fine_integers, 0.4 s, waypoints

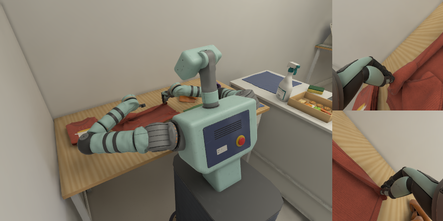R 657 -74 822, 25 2 -97, 96 9 25, 0, tips 13 32 105, 18 42 105, 3 38 105. L 579 231 874, 26 2 -97, -96 -9 -26, 0, tips 11 -37 104, 18 -36 103, 3 -40 106. Base. Camera -401 466 1523, 74 -39 -55, -48 -87 -4
65741,-7368,82222,19939,21829,2735,0,1335,3215,10497,1832,4166,10539,307,3842,10490,57911,23112,87439,-21693,19836,-2588,0,1141,-3745,10387,1763,-3598,10312,331,-4002,10591,0,0,0

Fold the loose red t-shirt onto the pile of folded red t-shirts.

65282,-7417,81266,19913,21789,2882,0,1810,6766,8456,1438,1776,9168,503,2749,9802,54393,22610,84652,-21671,19828,-2602,0,1745,-6899,8400,1490,-1884,9219,440,-2647,9755,-5,0,0
